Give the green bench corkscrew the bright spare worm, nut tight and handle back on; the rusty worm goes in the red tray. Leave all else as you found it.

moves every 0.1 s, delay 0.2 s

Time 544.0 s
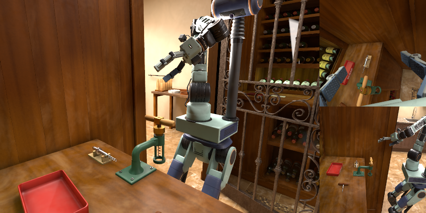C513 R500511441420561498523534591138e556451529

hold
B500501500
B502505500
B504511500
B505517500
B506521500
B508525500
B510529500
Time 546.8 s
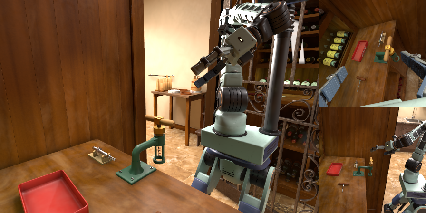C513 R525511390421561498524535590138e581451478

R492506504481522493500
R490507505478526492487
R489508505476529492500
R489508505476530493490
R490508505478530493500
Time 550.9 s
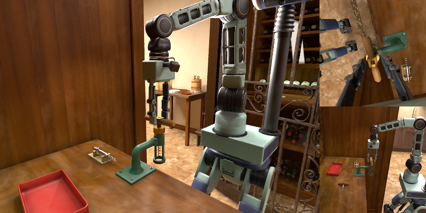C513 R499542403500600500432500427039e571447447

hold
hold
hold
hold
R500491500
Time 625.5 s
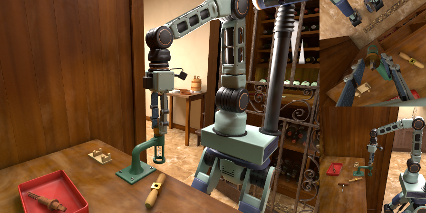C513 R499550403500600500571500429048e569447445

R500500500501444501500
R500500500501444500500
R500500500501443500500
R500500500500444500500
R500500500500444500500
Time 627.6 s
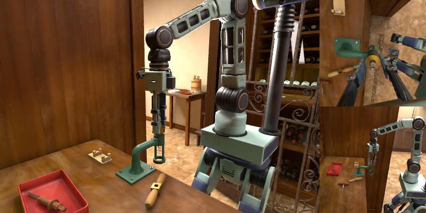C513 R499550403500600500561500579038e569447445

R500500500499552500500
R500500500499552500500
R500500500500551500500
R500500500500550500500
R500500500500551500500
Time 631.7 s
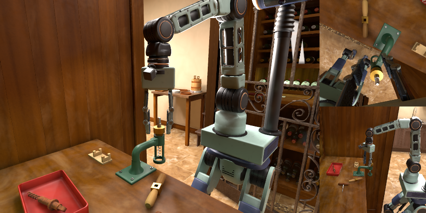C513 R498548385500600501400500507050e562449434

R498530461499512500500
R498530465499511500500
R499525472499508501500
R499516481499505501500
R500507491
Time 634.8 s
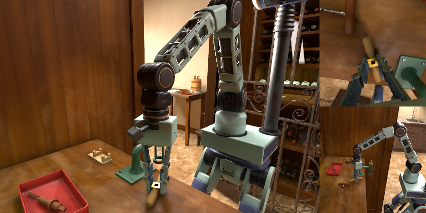C513 R497571361500600500404500529023e552458415

R500464517500482500500
R501467517501481500500
R501470517501481500500
R501471518501481500500
R501473520500482500500
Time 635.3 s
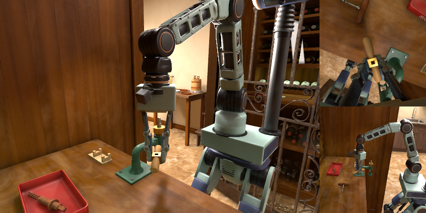C513 R497552369500600500400500498023e558452426

R501475522500482500500
R501478524501481500500
R501480525501481500500
R501483527501481500500
R502486530501481500500
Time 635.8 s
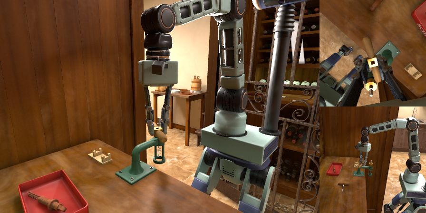C513 R498540380500600500406499466023e564448436

R501489533500481500500
R501491534500482499500
R501493531501483499500
R502495526501485500500
R501501518501490500500
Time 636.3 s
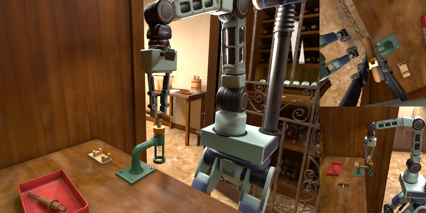C513 R499534396500600499423500437023e571446446

R501507510501495500500
R499507503
hold
hold
hold
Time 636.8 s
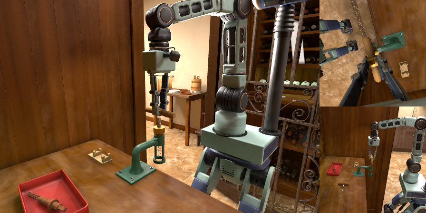C513 R499535403500600501432500427023e572446448

R500502500
R500505500
R500510500
R500513500
R500515500
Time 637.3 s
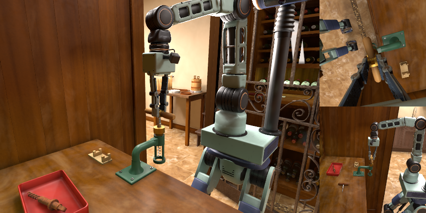C513 R499538403500600500432500427023e572446447

R500517501
R500518501
R500517501
R500513500
hold
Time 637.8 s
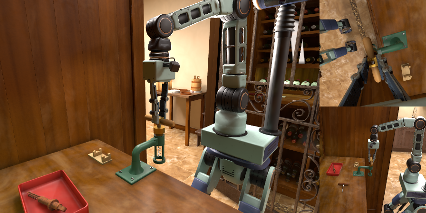C513 R499542403499600500432499427024e571446446

hold
R500505500
R500499500
R500498501
hold
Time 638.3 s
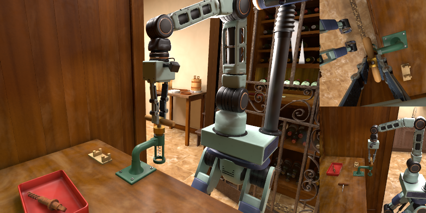C513 R499542403500600500432500427023e571447447

hold
R500499500500499500526
hold
R500500500500500500500
R501499500
R501489500
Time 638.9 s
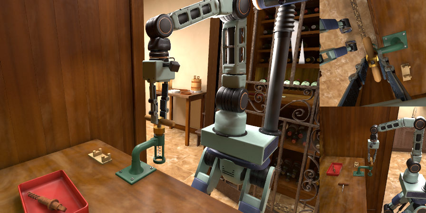C513 R499542403500600500432500427049e571446446

R500479500
R500484500
hold
R500500500
R500494501500500500507
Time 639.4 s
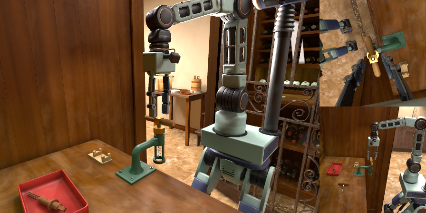C513 R499536403500600500432500427050e572446448

R502477502499500501500
R503467502
R503477502
R501494500e498500504
Re497500504
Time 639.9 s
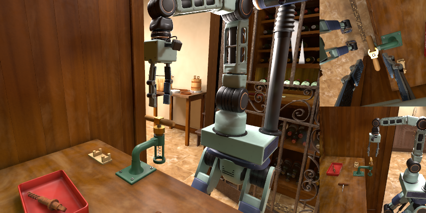C513 R500526404499600499432499427057e575446450

R501495500500500500509
R503483503499500501500
R504476503499500502512
R504480503
R502488501
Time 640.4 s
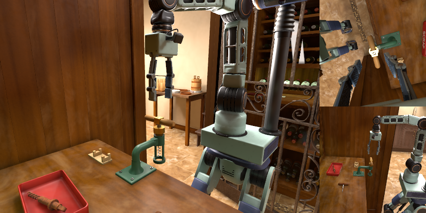C513 R501520404497600498432497427070e576446454

hold
hold
hold
hold
hold
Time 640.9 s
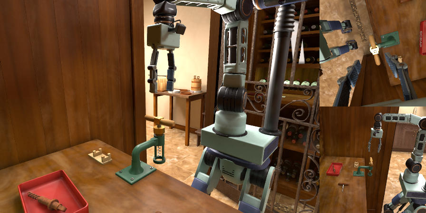C513 R501517405497600498432497427070e577446455

hold
hold
hold
hold
hold
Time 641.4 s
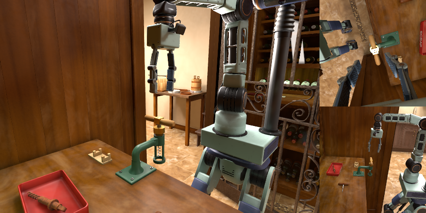C513 R501517405497600499432497427070e577446455

done
